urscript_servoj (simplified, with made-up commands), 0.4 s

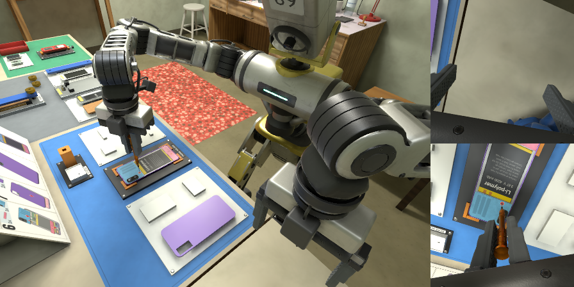R joints 110 38 -95 93 -73 97 -151, 458 -165 100, 0 0 -100, -45 89 0, 13. L joints 133 44 -114 88 -60 99 -141, 450 250 177, 0 0 -100, 0 100 0, 110. Torso joints 232. Base. Camera 662 275 523, -56 -49 -66, -68 73 4
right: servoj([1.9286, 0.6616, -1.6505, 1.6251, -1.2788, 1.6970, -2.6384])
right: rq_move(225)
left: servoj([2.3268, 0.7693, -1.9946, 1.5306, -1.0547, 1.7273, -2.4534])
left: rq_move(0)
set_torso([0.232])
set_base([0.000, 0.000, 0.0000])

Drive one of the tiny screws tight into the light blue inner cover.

right: servoj([1.9232, 0.6612, -1.6471, 1.6256, -1.2838, 1.6953, -2.6752])
right: rq_move(255)
set_base([0.000, 0.000, 0.0003])
